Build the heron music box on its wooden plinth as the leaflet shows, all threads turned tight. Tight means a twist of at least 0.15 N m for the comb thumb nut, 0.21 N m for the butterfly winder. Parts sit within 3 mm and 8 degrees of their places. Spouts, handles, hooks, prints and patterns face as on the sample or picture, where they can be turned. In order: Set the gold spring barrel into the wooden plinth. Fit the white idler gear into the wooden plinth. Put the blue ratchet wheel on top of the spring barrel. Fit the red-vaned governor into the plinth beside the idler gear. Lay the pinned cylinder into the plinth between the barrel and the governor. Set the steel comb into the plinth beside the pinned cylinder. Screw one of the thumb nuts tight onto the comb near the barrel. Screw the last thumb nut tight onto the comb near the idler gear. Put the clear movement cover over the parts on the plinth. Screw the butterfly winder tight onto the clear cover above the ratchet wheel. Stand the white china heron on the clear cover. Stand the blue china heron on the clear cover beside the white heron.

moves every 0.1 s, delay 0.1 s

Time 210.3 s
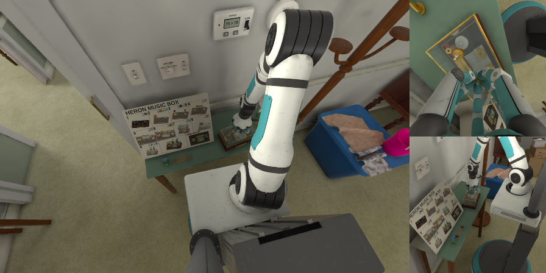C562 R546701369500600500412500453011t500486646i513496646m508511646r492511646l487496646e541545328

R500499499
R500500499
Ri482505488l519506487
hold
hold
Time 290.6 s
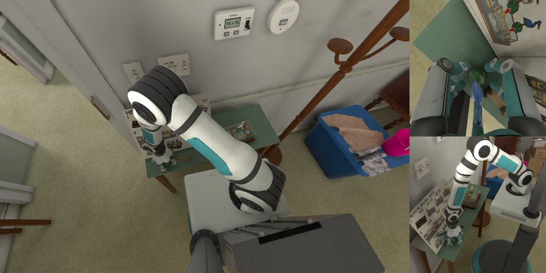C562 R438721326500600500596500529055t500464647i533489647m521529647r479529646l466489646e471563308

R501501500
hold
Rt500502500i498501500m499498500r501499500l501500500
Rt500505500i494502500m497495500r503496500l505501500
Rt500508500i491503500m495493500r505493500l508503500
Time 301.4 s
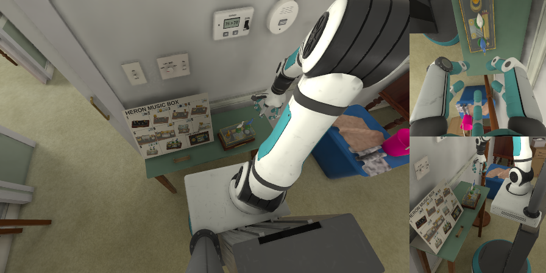C562 R574661373500600500569500573060t500462647i537488647m523531647r478531647l464488646e546531302

R506498499
R502499499
hold
hold
hold
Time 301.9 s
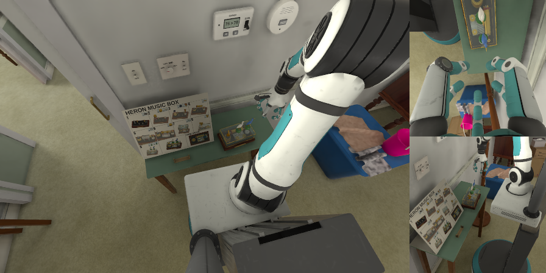C562 R577660373500600500569500573060t500462647i537488647m523531647r478531647l464488646e547531302

hold
hold
hold
hold
hold
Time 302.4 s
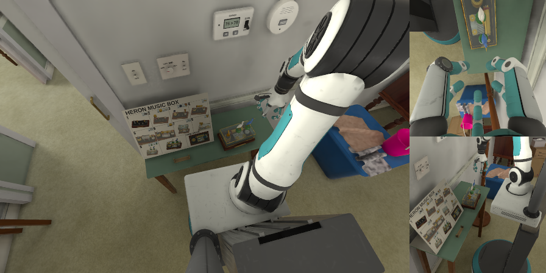C562 R577660373500600500569500573060t500462647i537488647m523531647r478531647l464488646e547531302

done
